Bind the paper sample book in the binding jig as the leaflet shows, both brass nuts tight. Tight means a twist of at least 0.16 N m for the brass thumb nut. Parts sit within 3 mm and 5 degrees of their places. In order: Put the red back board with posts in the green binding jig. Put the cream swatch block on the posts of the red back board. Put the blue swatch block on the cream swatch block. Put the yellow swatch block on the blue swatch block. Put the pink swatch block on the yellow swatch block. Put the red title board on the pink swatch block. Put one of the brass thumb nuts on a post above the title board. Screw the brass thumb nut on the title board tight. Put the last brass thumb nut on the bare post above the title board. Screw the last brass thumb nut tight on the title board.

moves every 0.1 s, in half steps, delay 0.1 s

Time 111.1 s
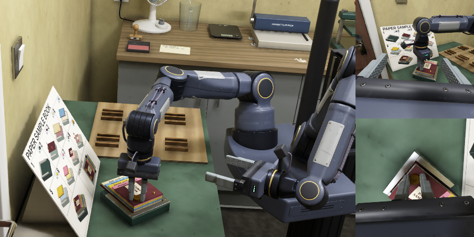C526 R493721573500600500402500520020e511663650 L540669539412507547548509587110e619604552

R502498503500608500500e501498497
R502498503500606500500
R501498502500606500500e502500499
R501498502500608500500
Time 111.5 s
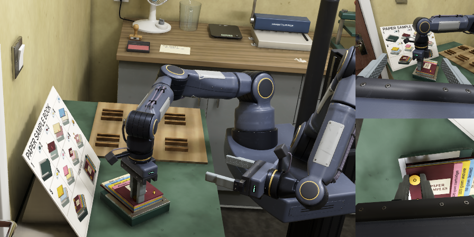C526 R493721573500600500448500585020e512663649 L540669539412507547548509587110e619604552

R501498502500606500500
R502498503502608499500e502498496
R502498503502608499500
R503498501500606500500
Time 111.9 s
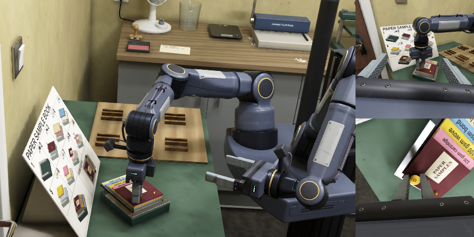C526 R493721573501600500525500597020e512662649 L540669539412507547548509587110e619604552

R503498501501610502500e503498498
R501498502501608502500
R500498504500602500500
R500498504500566500500
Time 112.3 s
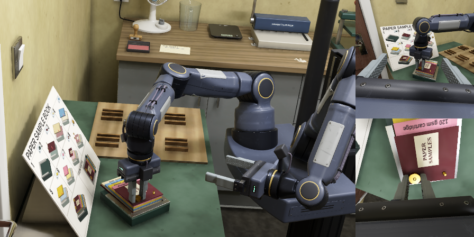C526 R493721573500600500587500550022e512661649 L540669539412507547548509587110e619604552

hold
R502498503500504500500
hold
hold
R502498503500500500515
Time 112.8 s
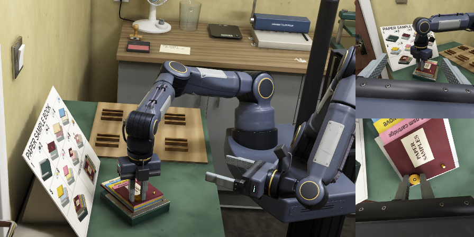C526 R493721573500600500595500532020e513659649 L540669539412507547548509587110e619604552

R502498503500500500511
hold
hold
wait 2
R501496502
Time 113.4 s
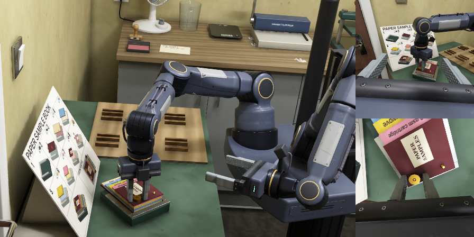C526 R493721573500600500595499532031e513659649 L540669539412507547548509587110e619604552

R501484502
R502470506
R502456525498492501500e491482523
R502450551500484500503
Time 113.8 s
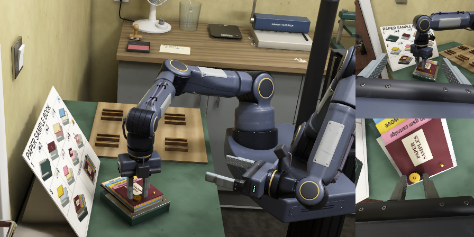C526 R493718574500600500595500532031e513658649 L540669539412507547548509587110e619604552

R502468582500476500500
R503490602499470498500
R502502612499468498500e470488614
R505504613500466500500e478494611
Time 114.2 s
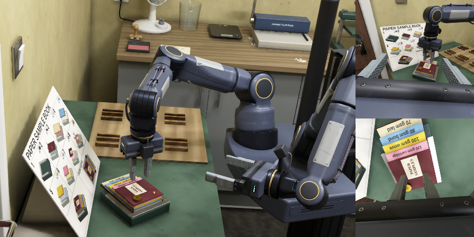C526 R493711589500600500588500548034e508651667 L540669539412507547548509587110e619604552

R505506613502466499500e488494609
R504506611502468499503e497494604
R503506614502466499500e505494608
R504504611499466498500e511496604
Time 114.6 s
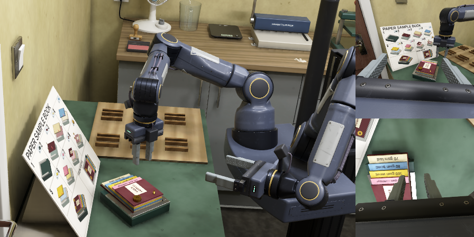C526 R494713614500600500573500568037e505650691 L540669539412507547548509587110e619604552

R503506614499466498500e520498606
R504506616502466499500e527498603
R504504611502466499500e533500597
R503504609500466500504e542498596
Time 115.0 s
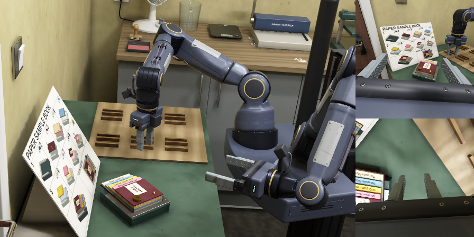C526 R495714638500600500553500585037e509649715 L540669539412507547548509587110e619604552

R504506611500466500500e549500597
R504506611502468499505e554502589
R503506614502468499500e563502588
R504506611500468500506e567504580
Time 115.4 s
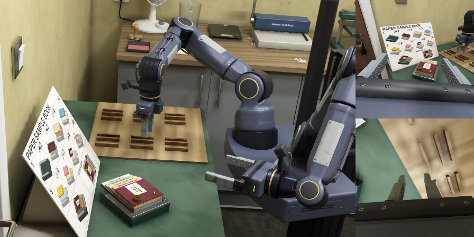C526 R495715663500600500530500596037e521648736 L540669539412507547548509587110e619604552

R504504611500466500500e571508576
R504504611502466499500e573508567
R503506609502466499500e575506559
R502506612501466502500e576512554
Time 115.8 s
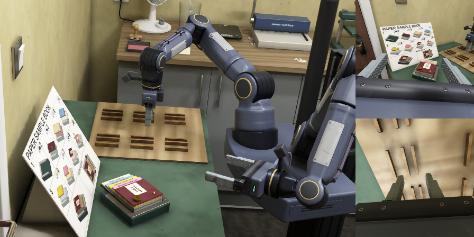C526 R496717687500600500505500600043e537650753 L540669539412507547548509587110e619604552

R505506608501468502503e575514547
R505506608502466499504e569514539
R504504611502466499500e569516534
R504504611501466502500e568516528
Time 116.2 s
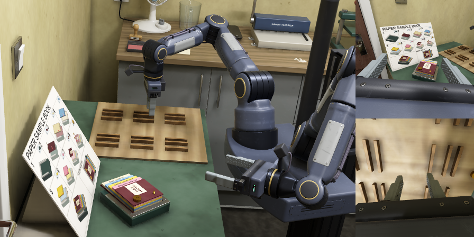C526 R497718711500600500479500598047e554653764 L540669539412507547548510587110e619604552

R504506611501466502500e563518524
R504506611500466500500e554516518
R502510605500468500500e545520514
R504518599503470501503e536524513
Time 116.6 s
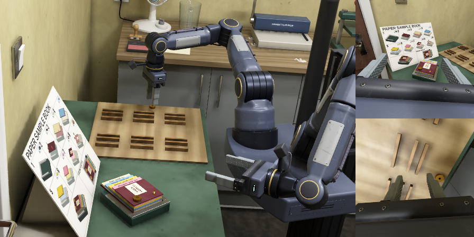C526 R497719736500600499455501589047e568657769 L540669539412507547548510587110e619604552

R504528571503478501500
R503534538502488499500
R501522513500494500500
hold
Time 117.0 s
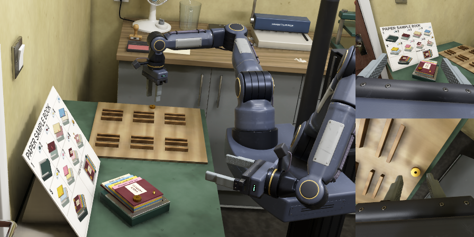C526 R498725751501600500441500581047e573662772 L540669539412507547548510587110e619604552

hold
hold
hold
hold
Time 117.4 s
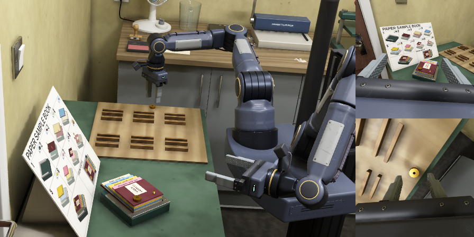C526 R498726752500600500440500580050e573662772 L540669539412507547548510587110e619604552

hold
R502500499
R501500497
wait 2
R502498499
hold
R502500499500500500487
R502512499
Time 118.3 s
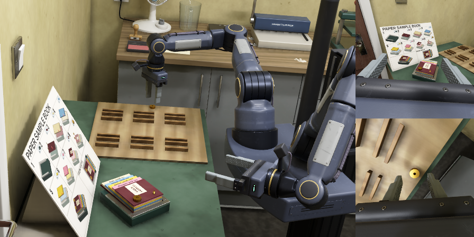C526 R498726751500600500440500580050e573662772 L540669539412507547548510587110e619604552

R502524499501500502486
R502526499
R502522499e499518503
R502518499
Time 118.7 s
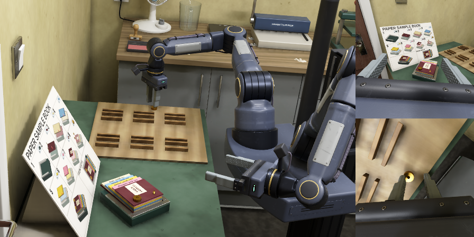C526 R498731751500600500440500580036e573664772 L540669539412507547548510587110e619604552

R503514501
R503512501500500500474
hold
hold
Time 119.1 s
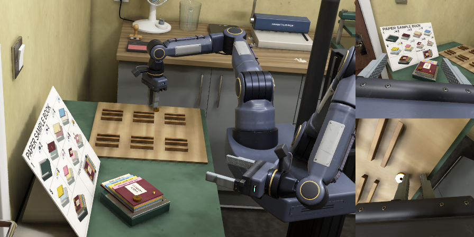C526 R498732751500600500440500580015e573666772 L541669539412507547548509587110e618604552

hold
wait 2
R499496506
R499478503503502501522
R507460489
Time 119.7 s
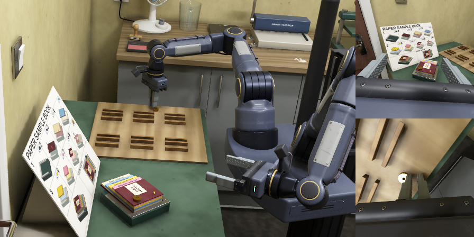C526 R498732751500600500440500580010e573665772 L540669539412507547548509587110e619604552

R516456476500500500540e511478498
R517478475
R515502479
R510508486
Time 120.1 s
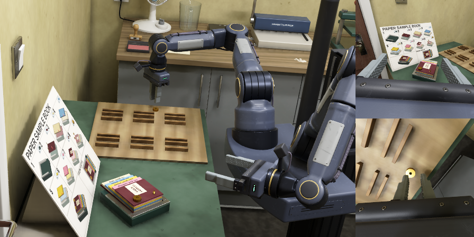C526 R500725747500600500440500580030e574661772 L540669539412507547548510587110e619604552

hold
hold
hold
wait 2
R500512500500500500487
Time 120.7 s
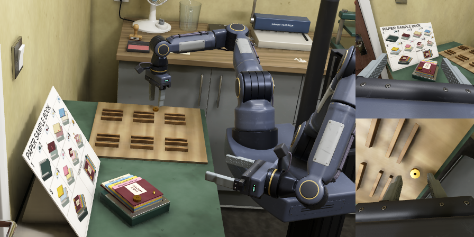C526 R501726746500600500440500580050e575661772 L540669539412507547548510587110e619604552

R501524502500500500486
R501526502
R503522501
R502518499e502516503
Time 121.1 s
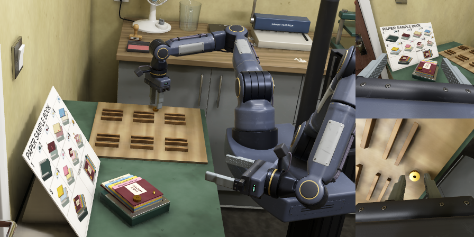C526 R501731746501600500440500580036e574664772 L540669539412507547548510587110e619604552

R502514499
hold
R502502499
R502500499501500502474
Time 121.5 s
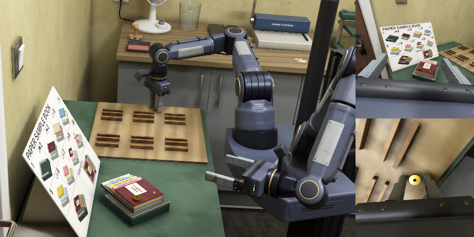C526 R501734746501600500440500580036e574665772 L540669539412507547548510587110e619604552

hold
hold
hold
hold
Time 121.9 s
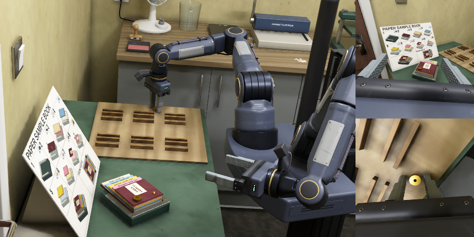C526 R501734746500600501440499580036e574665772 L540669539412507547548510587110e619604552

hold
hold
hold
R503474501
R502444499
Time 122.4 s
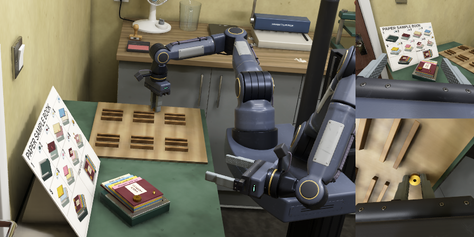C526 R501734746500600501440499580022e574665772 L540669539412507547548510587110e619604552

R502418492500496500500e502458492
R502408480500490500500e499460491
R503426448500474500500e486466490
R505458414499458498500e468482490
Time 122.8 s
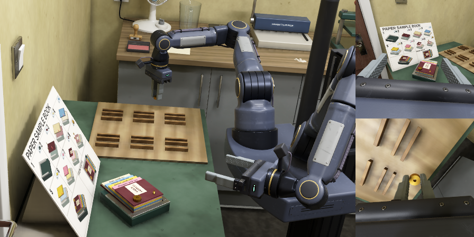C526 R501716742499600501436499577022e574655770 L540669539412507547548510587110e619604552

R505482395499450498500e454494491
R508494389500448500500e443500489
R507498387500446500500e433502483
R506498390498448501500e427506478
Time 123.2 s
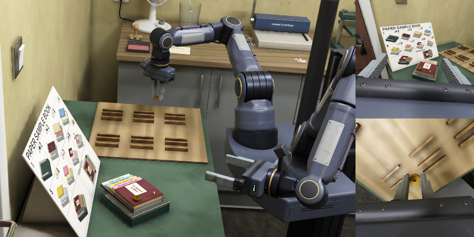C526 R502712723500600501414499552022e565654768 L540669539412507547548510587110e619604552

R505498392498448501500e422506471
R507500391499448498500e415504463
R508500389499446498500e409506453
R506498390498446501500e411504445
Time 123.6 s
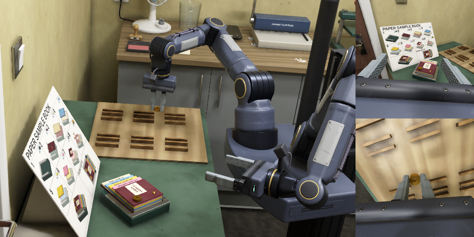C526 R503712698500600501401500514022e548655762 L540669539412507547548510587110e619604552

R507498391498448501500e411510438
R508498389500448500500e408510426
R505498392500448500500e415510419
R505498392498448501500e424510413
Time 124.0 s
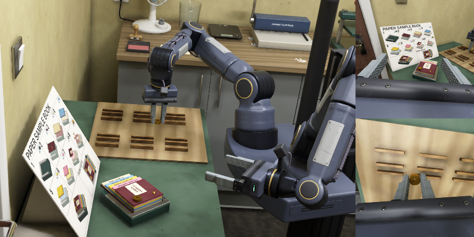C526 R504712674500600501404500473022e527657748 L540669539412507547548509587110e619604552

R506498390498448501500e429512403
R508498389498446501500e436514399
R508498389498446501500e444514393
R506498390498448501500e455510391
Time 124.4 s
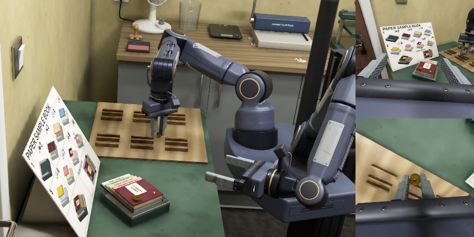C526 R505712650500600501422500437022e511659727 L540669539412507547548509587110e619604552

R505500392500448500500e464512395
R507500394500448500500e473514394
R506498390498446501500e482512389
R506498390498446501500e491508392
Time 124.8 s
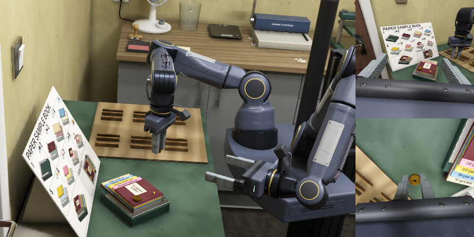C526 R505712625500600501453501412022e503662702 L540669539412507547548509587110e619604552

R505498392498448501500e499510390
R506498390497448499500e507508391
R504500394498448501500e515510396
R504504398498450501500e521510399
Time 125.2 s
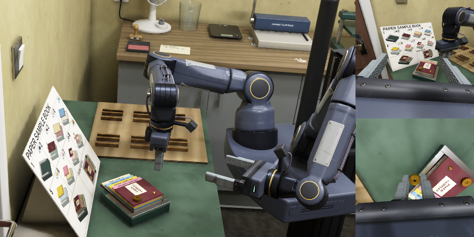C526 R506712601500600501492501400022e502663678 L540669539412507547548509587110e619604552

R503512427498464501500e519510429
R503520456498478501500
R499514484497490499500
R499502498
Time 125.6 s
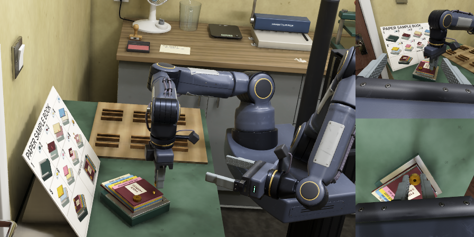C526 R507715583500600501521501402022e506666661 L540669538412507547548509587110e619604552

R499498503498500501500
hold
R499498503
R491506501
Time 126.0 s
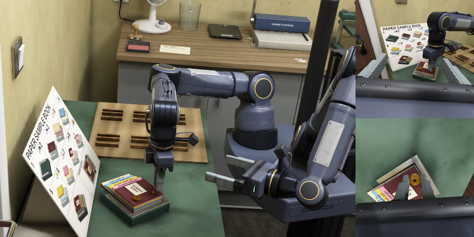C526 R507716583500600500522500403022e506666661 L540669539412507547548509587110e619604552

R484514501
R489514502
R497510502
R501510502
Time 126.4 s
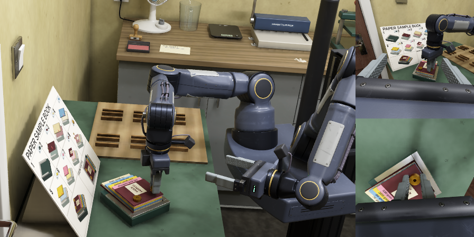C526 R504718583500600500522500402022e506667661 L540669539412507547548509587110e619604552

R502508503500508500500
R502510503500546500500e499508498
R502510503500586500500e499508498
R502510503500606500500e500504500
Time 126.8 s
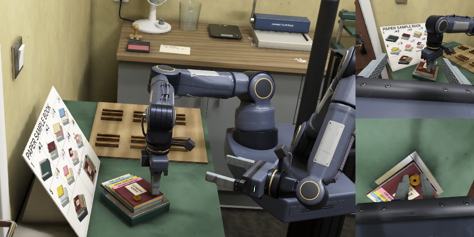C526 R504719583499600500507500400022e506667661 L540669539412507547548509587110e619604552

R502510503500610500500e501502497
R501500502499608498500e501498497
R501500502499610498500
R501500502500612500500e501496502
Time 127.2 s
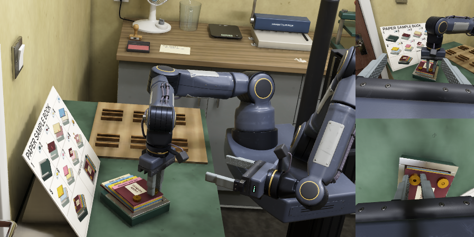C526 R504720583500600500433500425022e506667661 L540669539412507547548509587110e619604552

R501500502500608500500
R502500503500608500500e501498497
R502500503500610500500
R502500503500608500500e501498497
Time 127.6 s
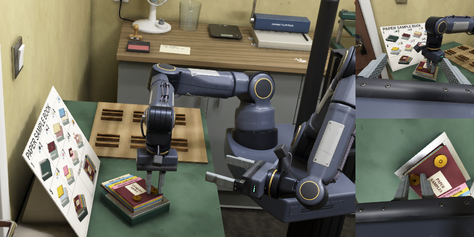C526 R504720583500600500400500500022e506666661 L540669539412507547548509587110e619604552

R502500503500610500500
R504500502500610500500e501496502
R504500502500610500500
R504500502500610500500e502494499
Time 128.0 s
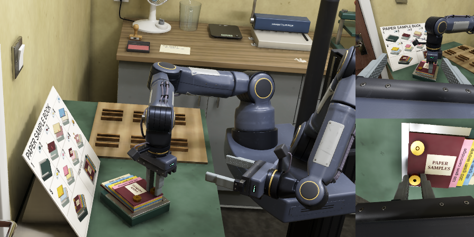C526 R504720583500600500432499573022e506665661 L540669539412507547548509587110e619604552

R503500501500610500500
R503500501500610500500e502496499
R503500501500608500500
R503500501500608500500e502496499
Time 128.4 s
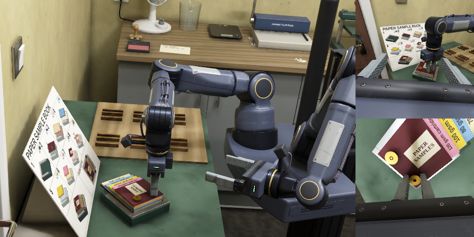C526 R504720583500600501509499600022e506663661 L540669539412507547548509587110e619604552

R504500500498606501500
R504500500498610501500e502492499
R503500498497602499500
R502500499497564499500
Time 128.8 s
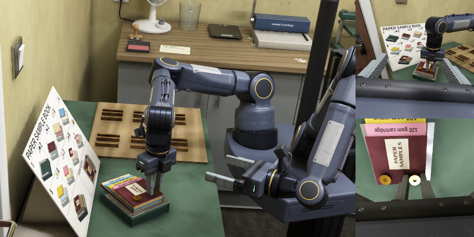C526 R504720583500600501585500553022e507660661 L540669539412507547548509587110e619604552

hold
hold
R502500499498500501500
hold
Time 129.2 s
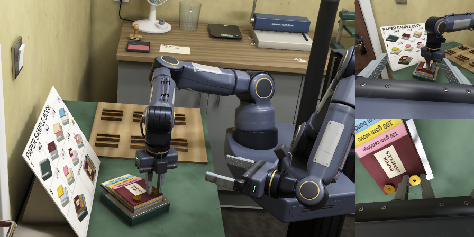C526 R504720583500600500593500537022e507659661 L540669539412507547548509587110e619604552

hold
R502500499500498500515
R502500499500498500508
hold
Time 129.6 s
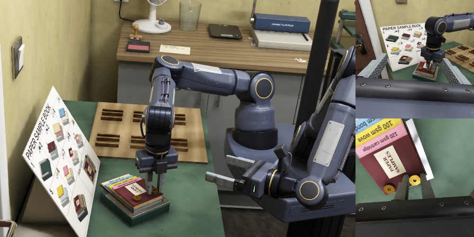C526 R504720583500600501593500536022e507659661 L540669539412507547548509587110e619604552

hold
hold
hold
hold
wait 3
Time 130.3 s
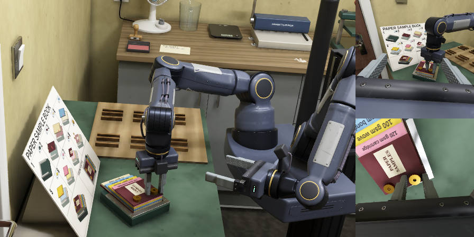C526 R504721583500600501593500537030e507660660 L540669539412507547548509587110e619604552

R501498502497492499500
R501498502497454499500e497510502
R502498503500412500500
R502498503500394500500e498514497
